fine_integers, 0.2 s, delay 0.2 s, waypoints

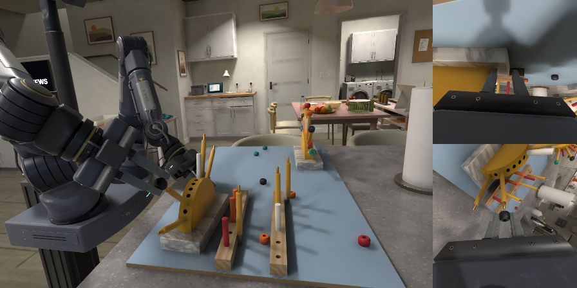R 441 -363 188, 63 43 -65, 32 62 72, 20. L 450 -87 55, 70 -20 -68, 26 97 -2, 30. Base. Camera 648 -762 361, -23 94 -25, 97 22 -7
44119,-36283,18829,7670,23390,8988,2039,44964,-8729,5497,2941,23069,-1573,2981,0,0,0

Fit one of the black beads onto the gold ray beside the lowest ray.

44301,-35820,18430,7675,23396,8983,0,44773,-8585,4096,3063,23454,-1389,2983,4,15,6
